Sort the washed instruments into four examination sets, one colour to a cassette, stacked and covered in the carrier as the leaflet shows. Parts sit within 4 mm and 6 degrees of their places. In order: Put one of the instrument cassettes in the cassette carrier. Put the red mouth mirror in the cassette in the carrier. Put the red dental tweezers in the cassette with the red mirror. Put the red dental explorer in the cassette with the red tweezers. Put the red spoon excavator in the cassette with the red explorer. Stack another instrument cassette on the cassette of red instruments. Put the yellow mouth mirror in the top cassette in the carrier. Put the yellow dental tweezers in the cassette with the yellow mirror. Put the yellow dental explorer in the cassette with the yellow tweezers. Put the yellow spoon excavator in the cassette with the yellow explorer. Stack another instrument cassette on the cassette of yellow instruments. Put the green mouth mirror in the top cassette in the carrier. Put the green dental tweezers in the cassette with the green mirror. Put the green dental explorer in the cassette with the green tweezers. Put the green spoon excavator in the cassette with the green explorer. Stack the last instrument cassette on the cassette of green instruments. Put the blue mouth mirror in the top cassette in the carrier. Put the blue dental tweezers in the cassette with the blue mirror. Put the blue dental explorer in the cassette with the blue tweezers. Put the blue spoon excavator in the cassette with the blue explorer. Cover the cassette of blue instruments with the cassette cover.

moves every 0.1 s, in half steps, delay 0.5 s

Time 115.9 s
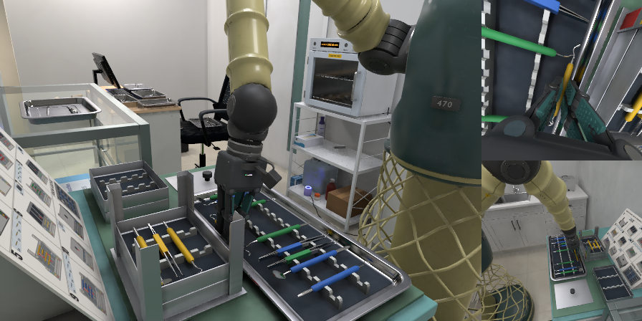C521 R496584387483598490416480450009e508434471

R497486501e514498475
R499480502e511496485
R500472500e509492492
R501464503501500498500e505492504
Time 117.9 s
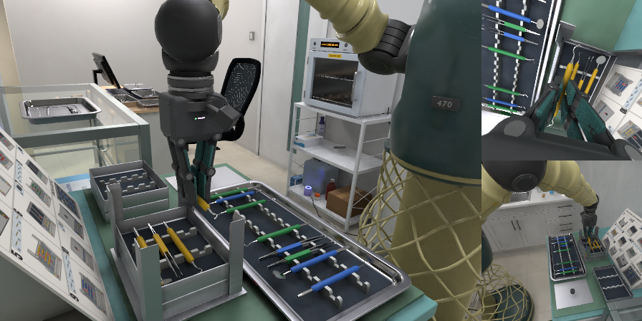C521 R482557366500600501414501449009e505437473

hold
hold
hold
hold
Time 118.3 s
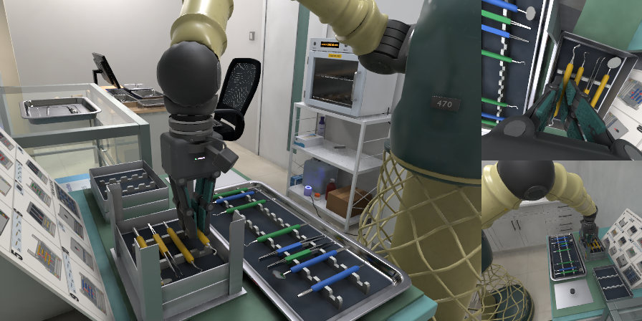C521 R482569366500600500414500449009e503443467

hold
hold
R504500501
hold
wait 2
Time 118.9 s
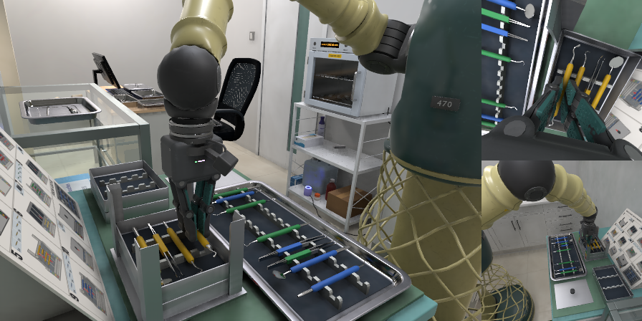C521 R482570366500600500414500449009e503444467

R502512501e490536480
R502524501e489540475
R501526503e492538474
R502518501e493532477
Re492530479
R504502501499500502503
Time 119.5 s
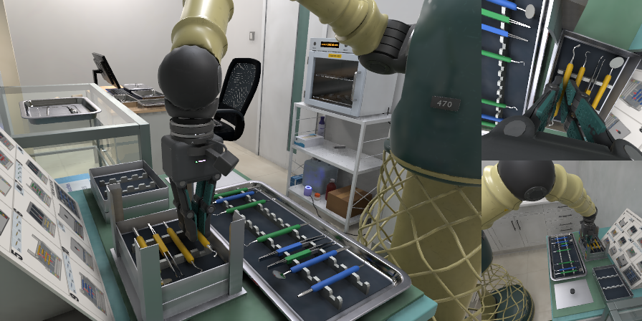C521 R482570366500600500414500449009e503444467

hold
R501498503
R501484503
R501466503
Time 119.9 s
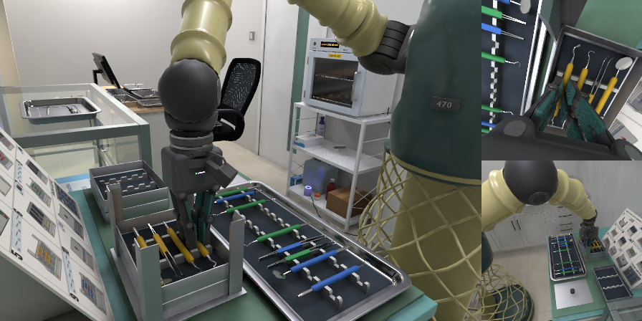C521 R482575366500600500414500449009e502447466

R498436508
R491414516500504500500e500486521
R476412536502516501500e497484535
R461426557502530501540
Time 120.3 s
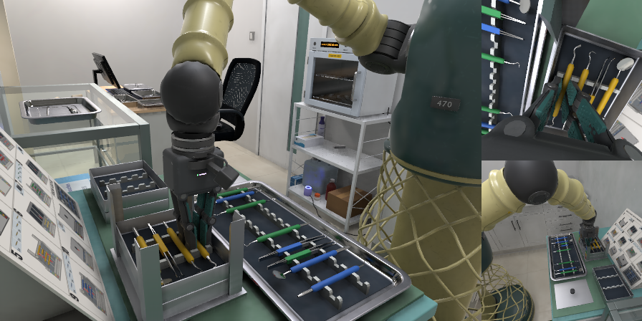C521 R482575366499600500414499449012e502446466

R449448572501546498540
R441470584501558498540
R433488596500564500540e491500541
R429498601502564501527e489506541
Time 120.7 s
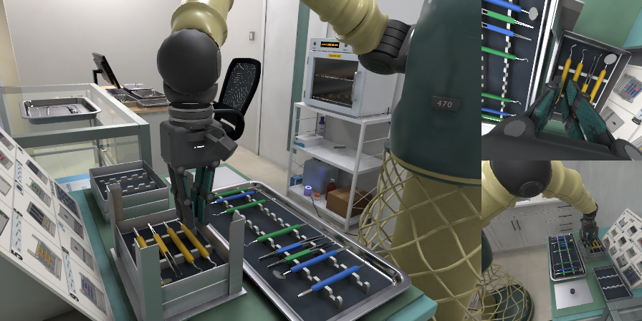C521 R481562368499600500413499450012e504440471

R426502604502562501500e488510536
R427500603502562501500e490510532
R429502601502562501500e489512528
R433510598502562501500e488516517
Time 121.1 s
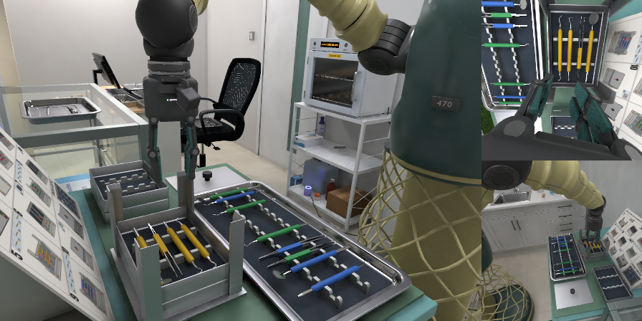C521 R470550382500600500402500480051e505432485

R441528584501564503500e485522500
R454550565501562503500
R469566543502556501500
R486570525500546500500
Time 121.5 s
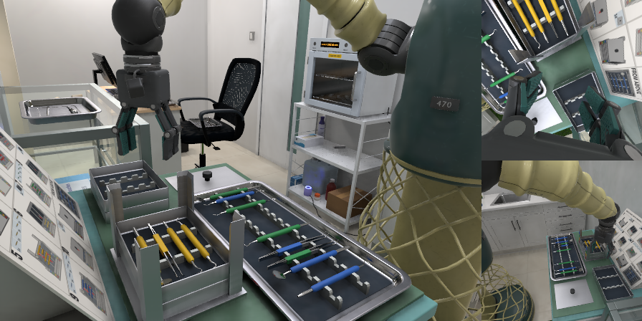C521 R454550404500600500404500528078e505429499

R496556511499530502500
R500536506501516503500
R501518503501508503500
R502508501
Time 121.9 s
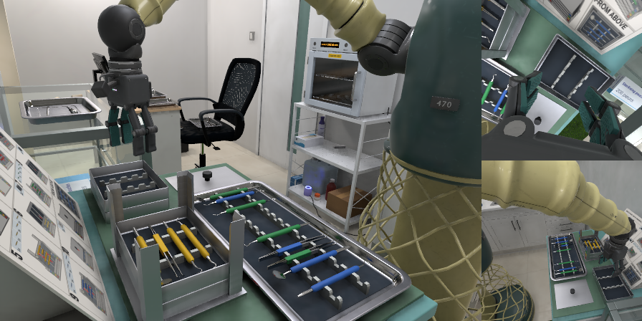C521 R441556423500600500428500569078e504430506

R504504499
hold
hold
hold
